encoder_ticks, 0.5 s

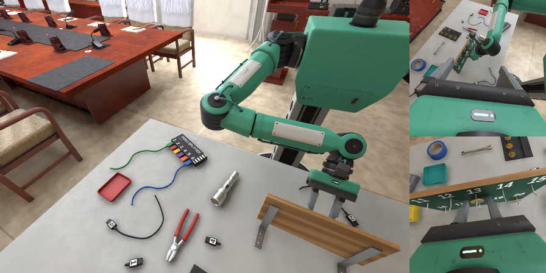R joints 78 24 -93 115 -148 94 99, 596 -44 155, 70 -9 -71, -13 -99 0, 44. L joints 60 43 -21 124 -79 89 -11, 475 146 434, 20 -76 -62, -98 -16 -12, 110. Torso joints 648. Base. Camera 901 -273 676, -68 -24 -70, -32 95 -1
2934,2322,984,3351,365,3117,3169,44,2734,2538,1810,3464,1149,3060,1922,110,648,0,0,2048

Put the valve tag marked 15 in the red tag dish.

2935,2322,985,3350,366,3117,3168,36,2734,2538,1810,3464,1149,3060,1922,110,648,0,0,2048
